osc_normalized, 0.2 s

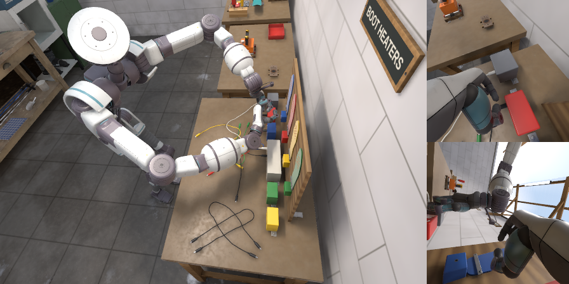R 877 230 249, 64 77 -6, -61 55 57, 10, tips 24 36 133, 26 80 136, 9 55 93. L 784 370 61, 33 -33 -88, 28 -86 43, 0, tips 23 -44 133, 27 -73 136, 9 -55 80. Base. Camera 1018 -695 1127, -32 54 -78, 92 38 -11

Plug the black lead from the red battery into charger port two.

[-0.192, -0.173, -0.041, -0.015, -0.011, 0.070, 0.82, 0.000, 0.000, 0.000, 0.000, 0.000, 0.000, 0.000, 0.000, 0.000, 0.008, -0.085, 0.192, -0.195, -0.059, 0.090, 0.83, 0.001, 0.026, 0.000, -0.004, -0.028, -0.001, 0.000, 0.005, 0.033, 0.000, 0.000, 0.000]
